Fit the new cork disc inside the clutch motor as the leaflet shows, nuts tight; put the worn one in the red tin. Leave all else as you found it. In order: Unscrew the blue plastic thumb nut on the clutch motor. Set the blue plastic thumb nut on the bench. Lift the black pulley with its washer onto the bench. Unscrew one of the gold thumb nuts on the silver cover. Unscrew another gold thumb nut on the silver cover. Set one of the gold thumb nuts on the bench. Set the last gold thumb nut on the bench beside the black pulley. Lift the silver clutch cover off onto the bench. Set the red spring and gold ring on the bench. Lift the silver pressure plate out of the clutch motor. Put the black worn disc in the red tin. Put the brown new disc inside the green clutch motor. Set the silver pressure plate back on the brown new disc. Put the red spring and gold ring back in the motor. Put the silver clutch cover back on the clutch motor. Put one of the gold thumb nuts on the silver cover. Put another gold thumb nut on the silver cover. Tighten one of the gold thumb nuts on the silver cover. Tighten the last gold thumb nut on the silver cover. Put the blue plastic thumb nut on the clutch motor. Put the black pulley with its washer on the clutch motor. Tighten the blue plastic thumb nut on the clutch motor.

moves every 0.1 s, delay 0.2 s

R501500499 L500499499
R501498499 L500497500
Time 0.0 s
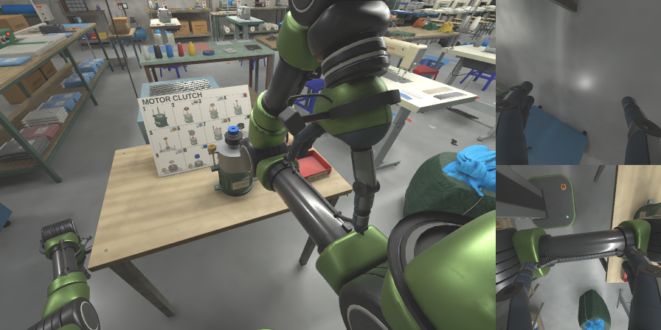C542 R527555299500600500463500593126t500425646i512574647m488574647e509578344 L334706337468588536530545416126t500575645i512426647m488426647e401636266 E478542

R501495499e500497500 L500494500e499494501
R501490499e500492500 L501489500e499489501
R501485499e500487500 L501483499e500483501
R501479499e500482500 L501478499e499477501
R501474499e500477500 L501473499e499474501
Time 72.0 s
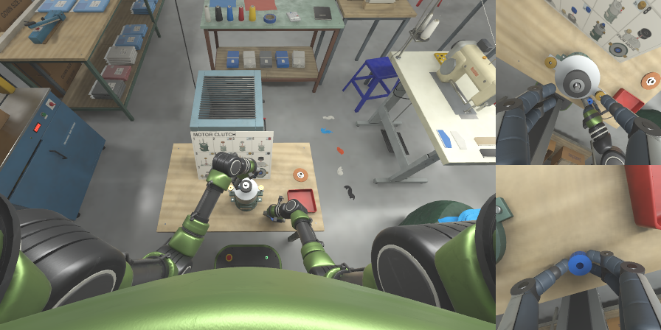C563 R532765305500600500597500474024t500480645i512520646m488522646e553653235 L496701331500600500587500550066t500542645i512459647m488459647e443654246 E500563

Rt500497500i500504500m500504500 L499529500
R499498499t500492500i500508500m500507500 L499524499t500496500i500504500m500504500
R500487499500502500500t500492500 L500516499t500495500i500505500m500505500
R500473499500504500500m500503500 Lt500495500i500505500m500505500
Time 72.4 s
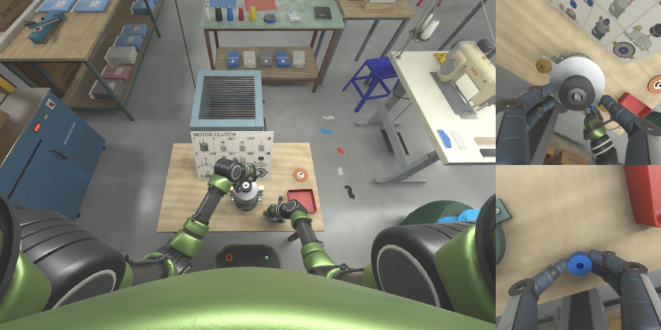C563 R532765305500600500596500473031t500477645i512524646m488526647e553653235 L496711332500600500587500550066t500542645i512459647m488459647e443654245 E500563

R500456499500506500500 L500503499t500495500i500505500m500505500
R499442499500507500500 Lt500495500i500505500m500505500
R499434499500506500500 Lt500495500i500505500m500505500
R500431499500506500500 Lt500495500i500505500m500505500
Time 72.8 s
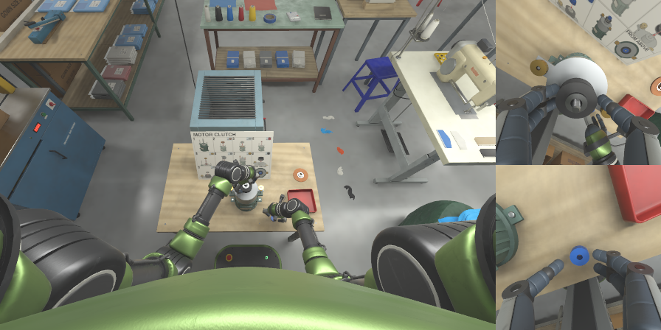C563 R532756305500600500595500468043t500470645i512529646m488530647e553653229 L496715331500600500587500550054t500536645i512465647m488465647e442654245 E500563

R500431499500505500500 Lt500495500i500505500m500505500
R500430499500505500500 Lt500499500i500501500m500501500
R500430499500505500500 Lt500492498i500506498m500507498
R502430501500505500500 Lt500483495i500513497m500513497
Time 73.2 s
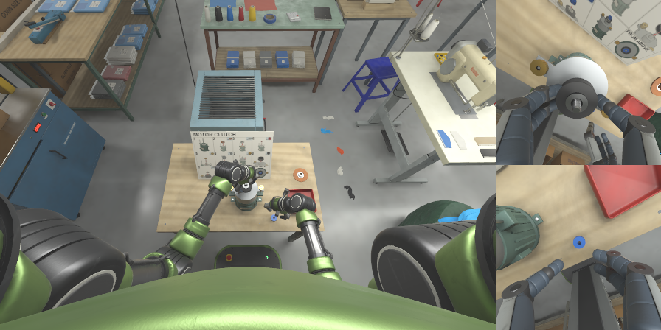C563 R532733305500600500592500462043t500469645i512529646m488530647e555650218 L496715332500600500587500550047t500532646i512469647m488469647e443654245 E500563

R508433506500505500500 Lt500477492i500517495m500517495
R517437513500506500500 Lt500479494i500516496m500517496
R527446522499506500500 Lt500480494i500518495m500519495
R535456528499506500500
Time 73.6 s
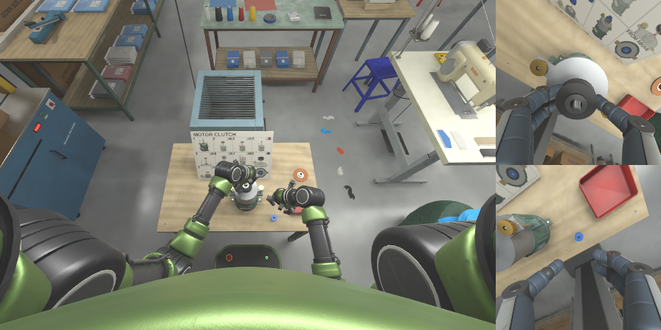C563 R533710306500600501590500457043t500469645i512529646m488530647e555648212 L496715332500600500587500550042t500529644i512470646m488470646e443654245 E500563

R534468528
R529479523500503500500
R520488515
R513493509
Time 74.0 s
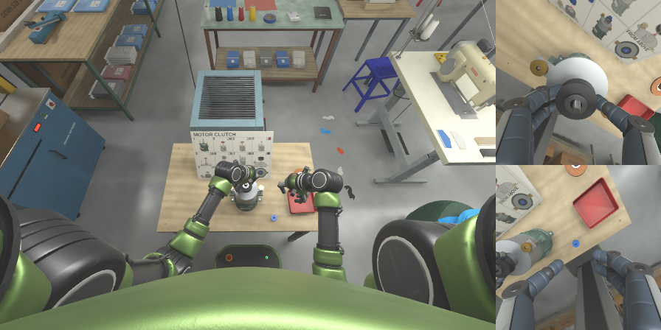C563 R544696315499600500587500451043t500469645i512529646m488530647e550651220 L496715331500600500587500550042t500529644i512470646m488470646e443654245 E500563

R506496504
hold
R501499500
hold
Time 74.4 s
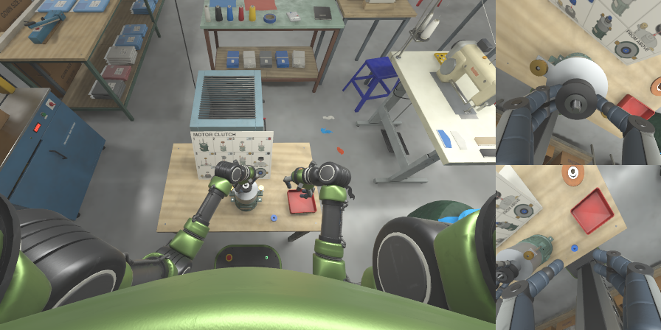C563 R548694318499600500587501450043t500469645i512529646m488530647e549652225 L496715331500600500587500550042t500529644i512471646m488470646e442654245 E500563

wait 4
R499499499
R498499498 L499498499
hold
hold
hold
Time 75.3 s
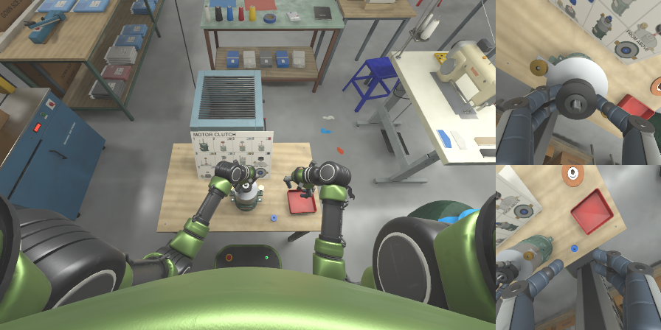C563 R548694318500600500587500450043t500469645i512529646m488530647e549652226 L496715331500600500587500550042t500529644i512471646m488470646e442654245 E500563

L500488499
R498500500500501500500t500503501i500497501m500496500 L500477499
R489503503500503500500t500504501i500496501m500495500 L500466499
R477507507500505500500t500500501i500500501m500499500 L499460498
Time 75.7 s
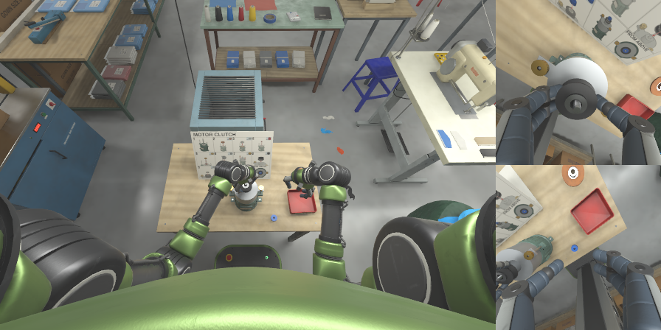C563 R548694318500600500587500450043t500469645i512529646m488530647e549652225 L496713331500600500587500550042t500529644i512471646m488470646e442654245 E500563

R464511512500508500500t500506499i500495499m500495499 L494455495
R454514516500510500500t500502500i500498500m500499500 L486455490
R448515519500511500500t500506498i500495498m500496499 L471468480
R445516519501512500500t500499500i500501500m500500501 L458485470
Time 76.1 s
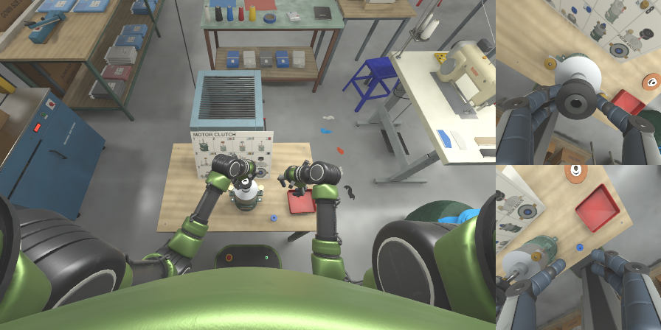C563 R541697321500600500584500445035t500474645i512526647m488525646e551652226 L495700331500600501587499550042t500529644i512471646m488470646e442654245 E500563

R445516519501512500500i500501500 L449502463
R447517517501512500500 L446513461
R458517513501510500500 L446520462
R472517509501508501500 L448526463
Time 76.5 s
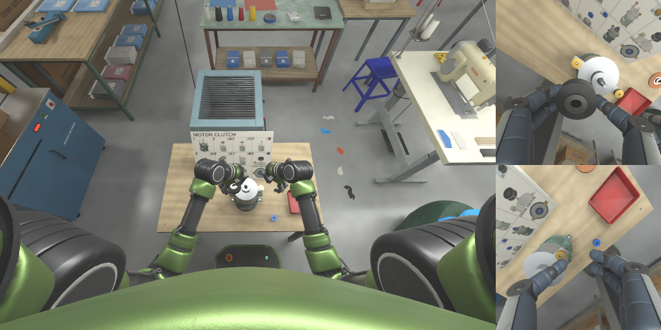C563 R523702328501600499575499434033t500474645i512525646m488525647e555653231 L482696322500600501587499550042t500529644i512471646m488470646e438653234 E500563

R486513504 L453534467
L461543471
L473553480
L483561487
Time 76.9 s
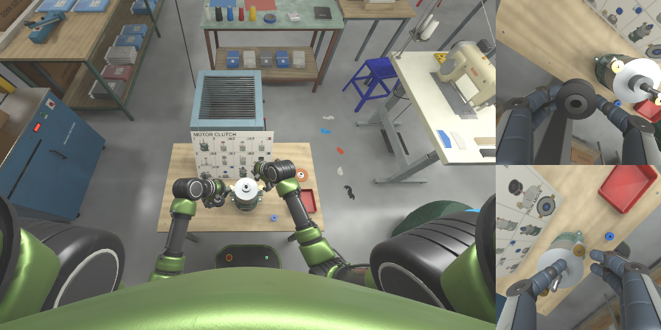C563 R514707332500600500569500428034t500474645i512525646m488525647e555653238 L465705311501600501587499550042t500529644i512471646m488470646e438650217 E500563

L492566493
L496567497
L499568498
L500567499
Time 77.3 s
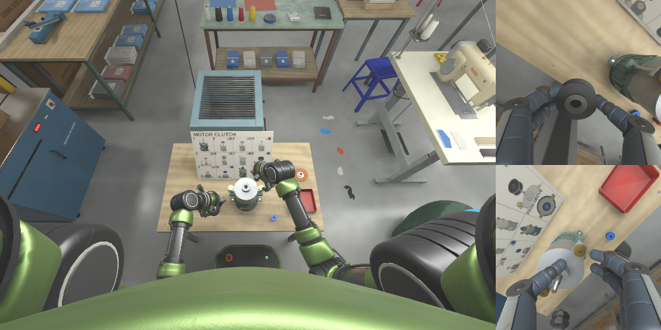C563 R514708332500600500569500428034t500474645i512525646m488525647e555653238 L459726307500600500587499550042t500529644i512471646m488470646e441648214 E500563

L500567499
L500564499
L500554499
L500542499500500501500
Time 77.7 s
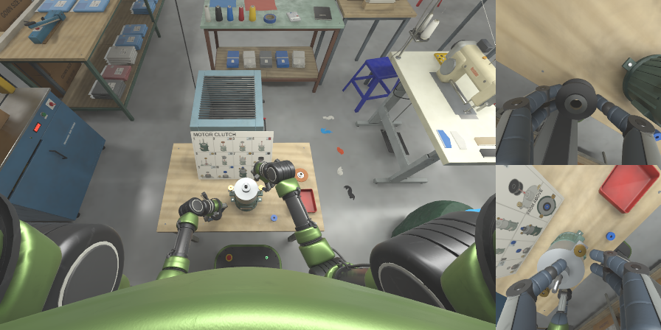C563 R514708332500600500569500428034t500474645i512525646m488525647e555653237 L459749306500600500587500550042t500529644i512471646m488470646e442651221 E500563

L500528499
L500518498
L500509499
L500504499
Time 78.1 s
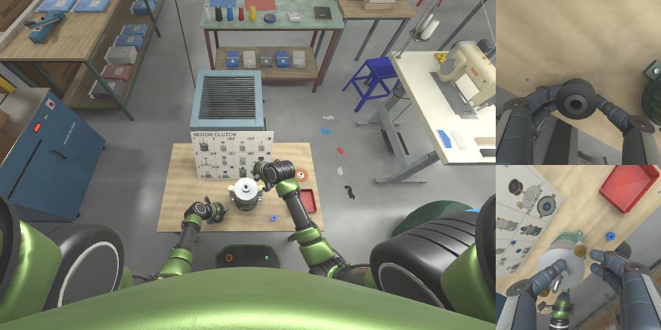C563 R514708332500600500569500428034t500474645i512525646m488525647e555653237 L459763306500600500587500550042t500529644i512471646m488470646e442653230 E500563

hold
hold
L500499499
L500499499
hold
